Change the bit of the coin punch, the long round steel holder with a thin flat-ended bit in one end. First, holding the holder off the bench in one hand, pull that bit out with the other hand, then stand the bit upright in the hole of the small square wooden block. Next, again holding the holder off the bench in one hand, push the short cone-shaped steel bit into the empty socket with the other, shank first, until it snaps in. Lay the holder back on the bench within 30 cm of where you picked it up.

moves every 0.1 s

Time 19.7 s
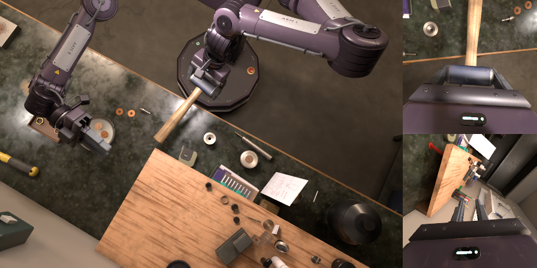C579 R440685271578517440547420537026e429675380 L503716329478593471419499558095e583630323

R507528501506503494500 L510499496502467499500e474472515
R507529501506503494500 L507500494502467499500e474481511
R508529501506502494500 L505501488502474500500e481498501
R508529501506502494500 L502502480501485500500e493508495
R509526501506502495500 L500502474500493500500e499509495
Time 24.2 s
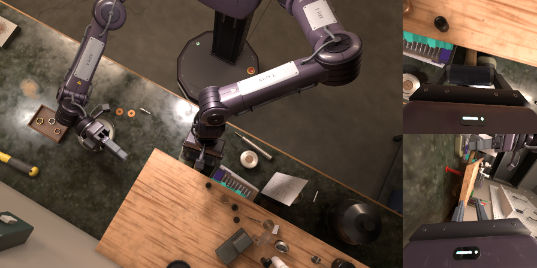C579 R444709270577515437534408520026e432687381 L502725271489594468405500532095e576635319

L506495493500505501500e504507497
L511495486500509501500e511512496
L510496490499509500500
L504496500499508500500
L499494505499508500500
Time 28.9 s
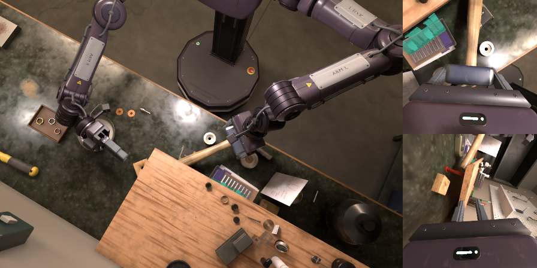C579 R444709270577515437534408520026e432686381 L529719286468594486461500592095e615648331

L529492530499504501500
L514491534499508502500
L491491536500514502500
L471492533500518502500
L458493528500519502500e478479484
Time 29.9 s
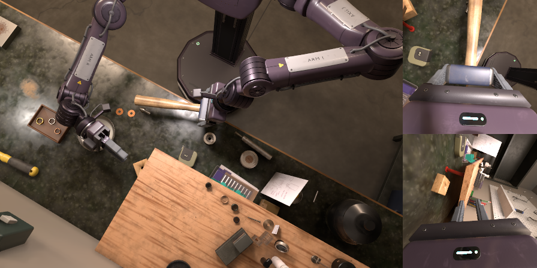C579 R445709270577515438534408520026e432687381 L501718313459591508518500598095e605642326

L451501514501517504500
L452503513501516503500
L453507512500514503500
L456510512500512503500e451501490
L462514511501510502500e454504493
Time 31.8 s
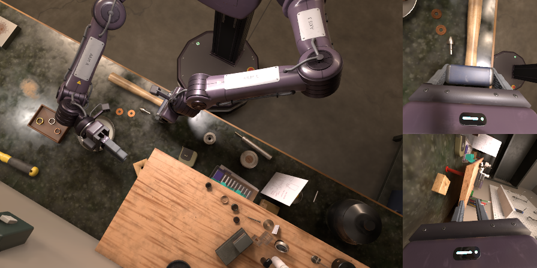C579 R444709270577515437534408520026e432686381 L470734319459588523548500588095e570645315

L501496501
hold
R502498504500500500538 L500499502500500500515
hold
L501498501
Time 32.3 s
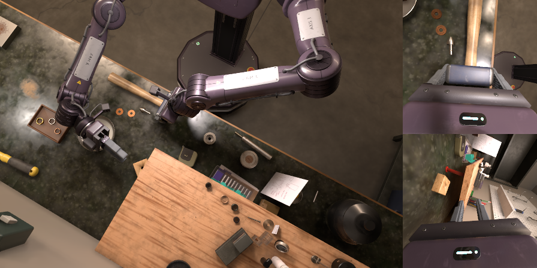C579 R444709270577515438534408520036e432686381 L470734319459588523548500588096e570645315

hold
hold
L502501501500500500500
hold
hold
L501498501
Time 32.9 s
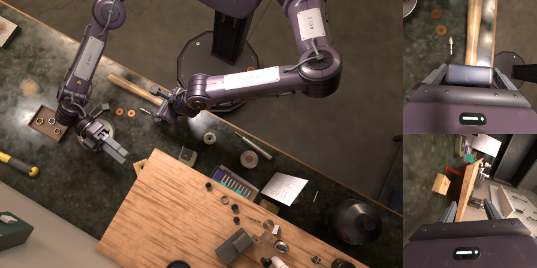C579 R444709270577515438534408520064e432686381 L470733319459588523548500588110e570645315

L501489501
R501497505501500500500 L501478501
R494492509509501496500 L501472501
R486487514519503492500 L504470499
R478482520528504490500 L516470494499501498500
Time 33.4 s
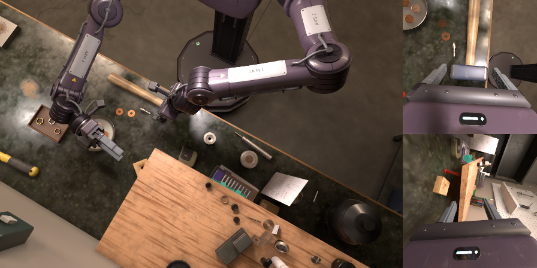C579 R441707272577519439528404505064e429683382 L471722319459588523548500588110e573640317

R473478524534505488500 L529472488498501497460
R471476526536507486500 L540481482497501496460
R474478525537509487500 L546490479497502495460e523488509
R484486519535513488500 L548495478497503495500
R494495511532516489500e489460514 L545496479497502495500
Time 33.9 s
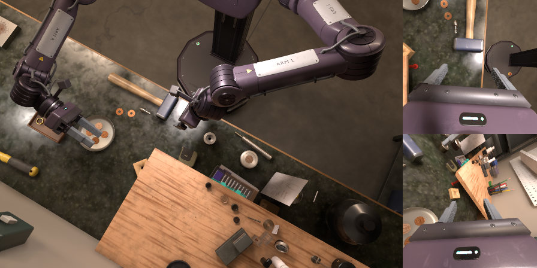C579 R426697283574540446500419441064e418665389 L492713309466592519551501586099e587634322

R501503504523515493500e488456518 L534497485497501496460
R507506503513510497500e492467517 L522498491498501497460
R510509502509508498500e498482509 L516499493499501497460
R509509500508508498500 L514499493499501498473e502504499
R508508499508508498500 L515500494499501498500e504507498
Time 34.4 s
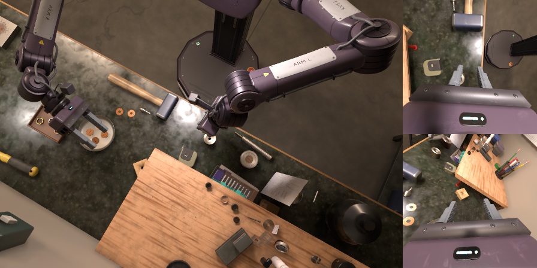C579 R428700284567549444479441422064e414647396 L505712303471594517553501585028e593633324

R508507498508509498500 L516500494499500498500
R513512497512514496500 L524499489498501497500
R519519496518522494500e501490504 L537499483497502496500
R524524494521528492500e499496503 L546500480497502495500
R525525494521530491500e499505498 L549501478497502495500
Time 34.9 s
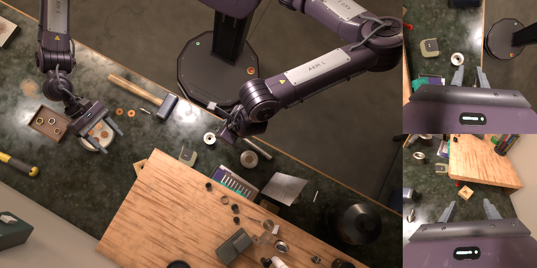C579 R437709281552560439447467422064e415641399 L522713295478597514555501584029e600634327

R523526494520531491500e499515494 L548503477496502495500
R522526495518532491500e502517490 L547504478496502494500
R518522497514528492500e507512486 L546504479497502494500
R514516498510521495500 L546504479497502494500
R508509500506513497500 L540504482497502495500
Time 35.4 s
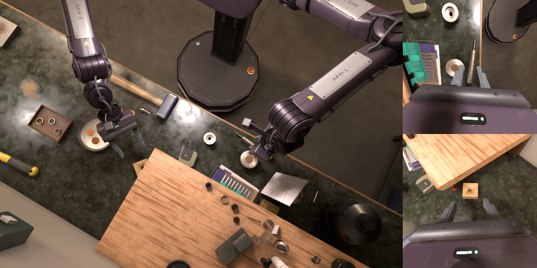C579 R448722278529572437410498456064e416647394 L548715282488599509558500581029e607635331

L530503487498501496500
L517501493
R499499502500500500500 L506499499499500499500
hold
hold
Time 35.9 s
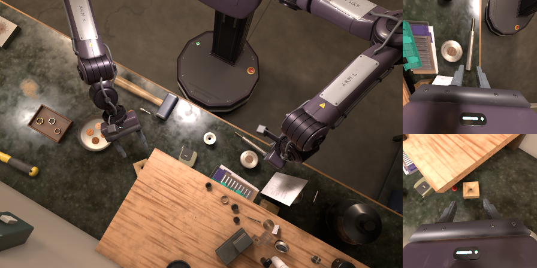C579 R449723278527573438408500460064e417647393 L557716278491599507559500581029e609635332

hold
hold
R499499501 L499499501
R498499500
R498500499 L498499502
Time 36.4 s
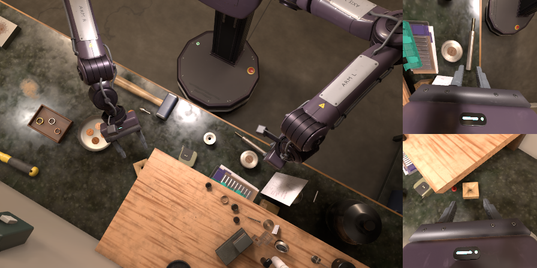C579 R448723277527573438408500460064e417647393 L557716278491599507559500581029e609635331

hold
hold
hold
R502507495 L501513502
R505516487500501500500 L501528501
R507520481 L501534500
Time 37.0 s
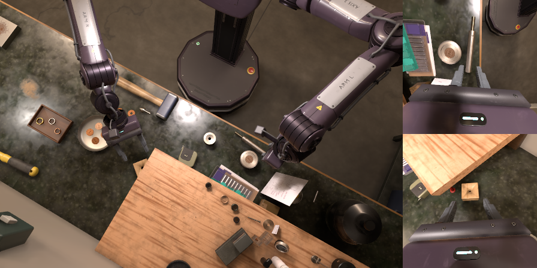C579 R449727274527573438408500460064e420650389 L557723278491599507559500581029e609638330

R508519479500501500500 L500532500e498516491
R507514483 L500525501e499518492
R506507489 L500518502e499515494
R503502496 L500508503e499509496
R500499500
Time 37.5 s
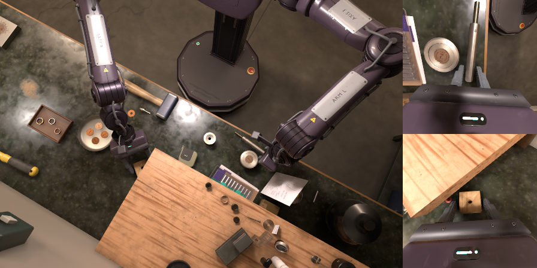C579 R453734265526574438408500461064e427656382 L557735277491599507559500581029e610645328

L499500502
R500500502500501500460 L499500502500501500471
R500499502500500500460
R500499501500500500460 L499500502500500500500
R499499501
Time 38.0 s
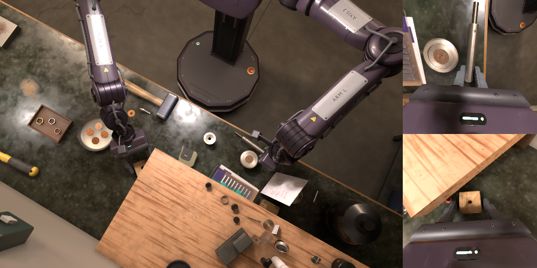C579 R453733265526574438408500461064e427656381 L557735278491599506559500580021e610646328

R500499501499500500460 L500500501
R499499502499500500460
R499499502500500500490
R500499501500500500490
R500499501500500500490
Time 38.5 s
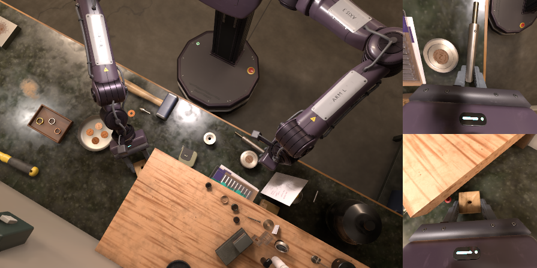C579 R453733265526573437408499461049e427657381 L557735278491599506559500580018e610646328

hold
hold
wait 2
R497499512500497500500 L499490501
R494499522500493500500 L499478501
R492499528500490500500 L498465502
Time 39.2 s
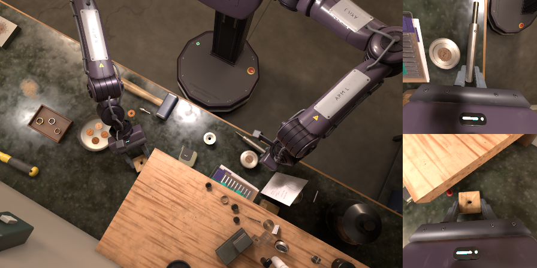C579 R451734271530574439411499455049e423655385 L557729277491599506559500581018e611645328

R491499530500487500500 L499459503
R492499528500483499500 L500465502
R494499523500480499500 L500476501
R495500518500481500500 L500488501
R495500515500484500519
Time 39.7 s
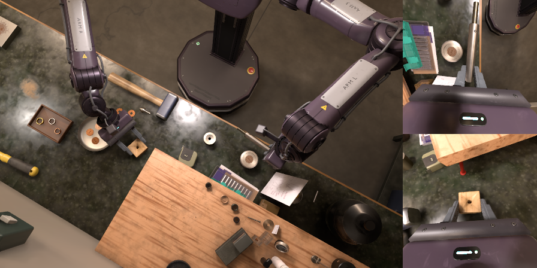C579 R448733283548573452430500429049e417653391 L557716277491599506559500580018e610640330

R497500510500491500500
hold
hold
hold
hold
R500497501
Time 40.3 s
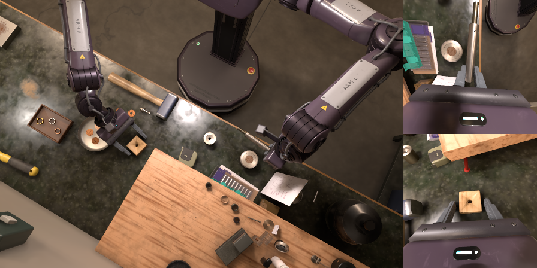C579 R447734284551573455433500425068e417653391 L557717277491599506559500581018e610640330

R499486502
R498477504500501500500
R499481504500509500500
R501490502500518500500
R501494502500526500500
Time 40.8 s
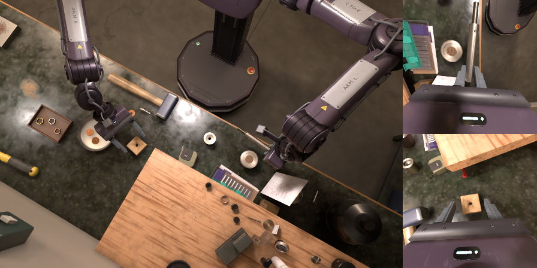C579 R447726285544573448424500435068e414648396 L557717278491599506559500581018e610640330

R501494503500532500500
R501493503499534500500e500492504
R501493503500535500500
R501495503500535500500
R501498501500535500500
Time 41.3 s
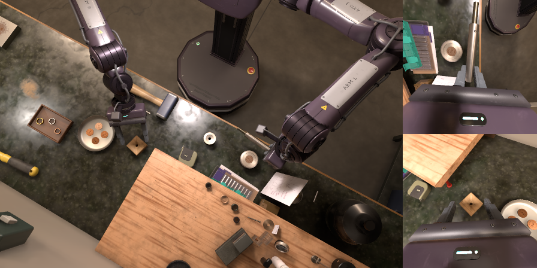C579 R448723286504573432400500494068e415644397 L557717278491599506559500581018e610640330

R501501500500535500500
R502502500500535500500
R502502501500535500500e542506462
R502503501500533501500
R501509501500524501500
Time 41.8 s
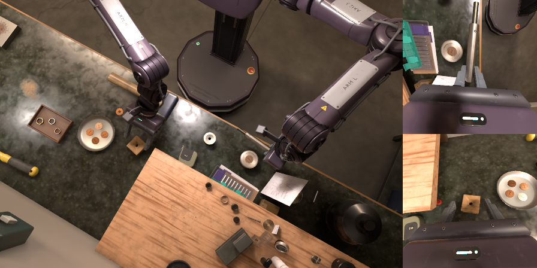C579 R449724285462573443417500556068e433646380 L557717277491599506559500581018e610640330

R499517501501514500500
R497520501501507500500
R497519500500502500460
R499511500500500500460
R499503501500500500460
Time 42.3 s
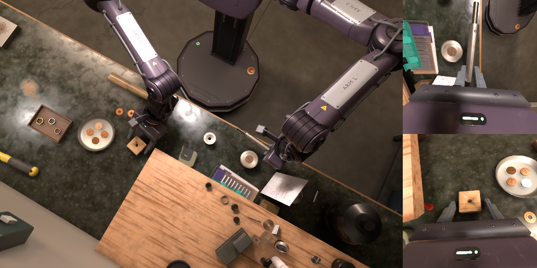C579 R448734284454573450425499567068e439653375 L557717277491599506559500580018e610640330

hold
R500499502500500500460
R500499502500500500490
R500499502500500500490
R500499502500500500490
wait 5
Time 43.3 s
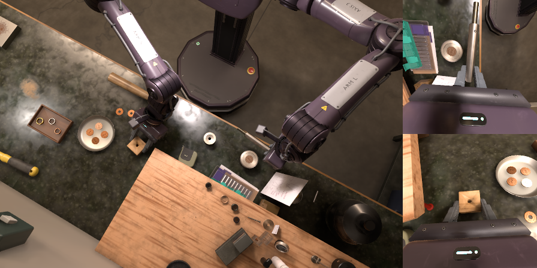C579 R448734284454573450426499567049e439653375 L557717277491599506559500581018e610640330

R498499500500490500500
R497499498500479500500
R496499498500474499500
R496499498499472499500e471491522
R497499497499472500500
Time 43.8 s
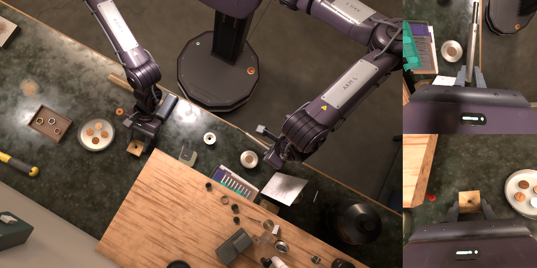C579 R447734283475573437407500536049e427649384 L557717278491599506559500580018e610640330

R499498497500472500500
R499499496500471500500
R499499496500471499500e484508513
R498499496500472499500e487513509
R499499496499472500500
